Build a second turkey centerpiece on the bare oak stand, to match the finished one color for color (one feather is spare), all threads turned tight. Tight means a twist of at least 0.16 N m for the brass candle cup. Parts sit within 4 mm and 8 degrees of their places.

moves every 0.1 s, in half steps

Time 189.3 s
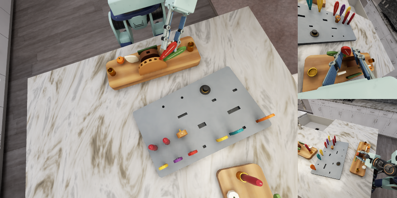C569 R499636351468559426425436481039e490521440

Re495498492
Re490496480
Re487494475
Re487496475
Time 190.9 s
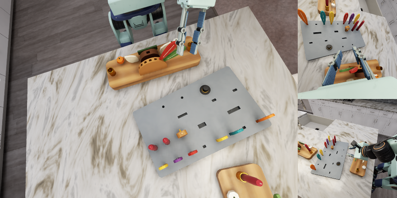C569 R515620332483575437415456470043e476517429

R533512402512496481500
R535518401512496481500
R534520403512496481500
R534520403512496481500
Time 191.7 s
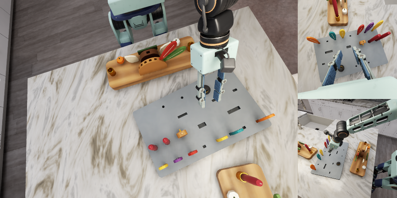C569 R529628290506588453409485461043e484532396

R533532409513498483500
R530536416511496484500
R526540425508498486500
R521536447505498490500
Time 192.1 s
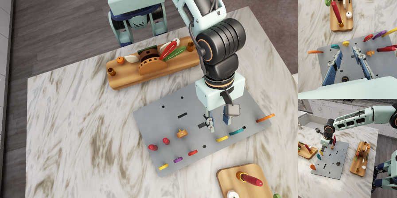C569 R535636273516590460409498459043e484548377

R514530470
R507518484501500497500
R504508495
hold
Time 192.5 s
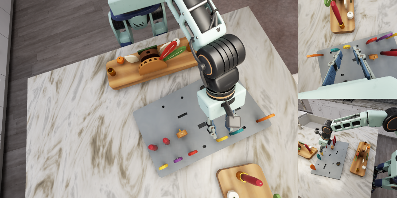C569 R536639270517591462409500459043e484555372

hold
R500502500
R503512493
R504524488
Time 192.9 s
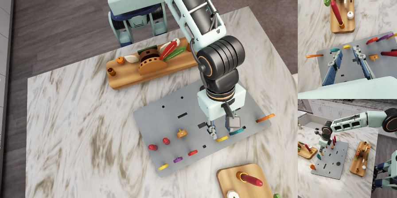C569 R537640269517591461409500459043e484556372

R508540483497500499500
R511546479
R509540485
R507530489
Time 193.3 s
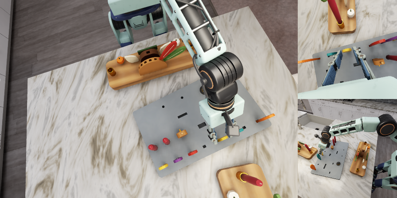C569 R539649265517590460409499459043e486563368

R503514493
hold
hold
R500500500500500500487
hold
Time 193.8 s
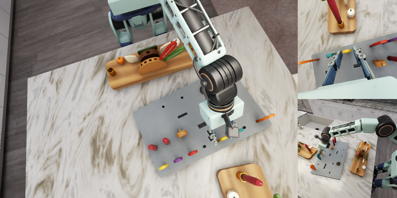C569 R539650265518590460409499459042e487565367

hold
hold
R500500500500500500494
hold
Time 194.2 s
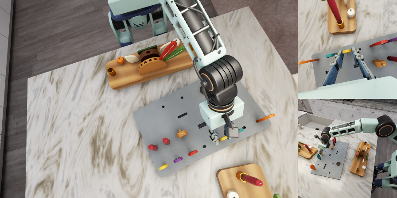C569 R539650265518590460409499459033e487565367

hold
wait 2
Re479502489
Re468506482
Re465508482
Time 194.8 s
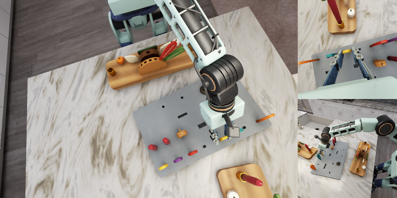C569 R539650265517590460409499459032e484565366

Re468508482
Re469510484
Re469514484
R500500500e471516483
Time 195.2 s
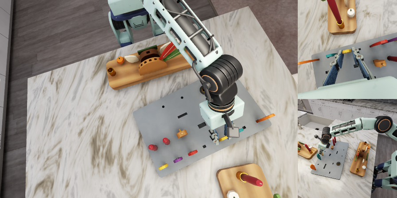C569 R539650265517590460409499459032e477568362

Re471518483
Re471520483
Re471524483
Re473526484
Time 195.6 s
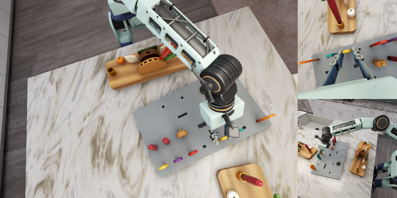C569 R539650265517590460409499459032e471572358

Re474530485
R500500500e477530486
R500494500e485520491
R500486500
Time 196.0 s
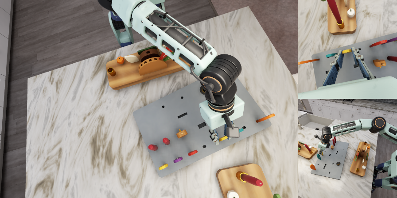C569 R539650265517590460409499459032e466577356

R500478500
R501470502
R493460516
R482452532499500503500
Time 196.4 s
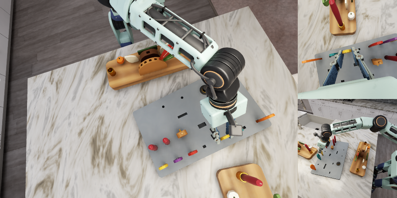C569 R539644266517590460409499459032e465574357

R468448555500504507500
R459452575499506510500e449420532
R455460587499504510500
R451464592500504512500
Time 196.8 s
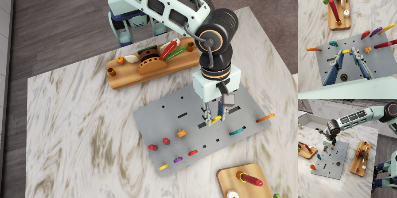C569 R530633281511590457408493461032e454556364

R451470592500506512500
R453472591500506512500e468430555
R449472593500506512500e470434558
R449472593500506512500e476436564
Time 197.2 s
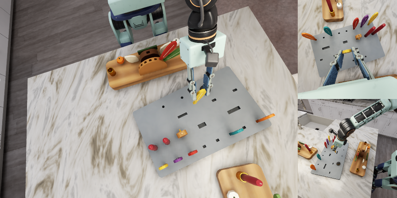C569 R520627301503589455407485465032e447539376

R451474592498506513500e482438570
R450474594498508513500e486440577
R451474592499508510500e490444582
R449474593499506510500e493446591
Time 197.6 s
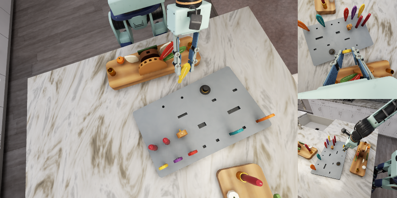C569 R509621321494588453407477470032e443526394

R449478593498506513500e500448599
R450482590497506511500e511454609
R454490578499506510500e516462605
R462496564500504507500e520474589
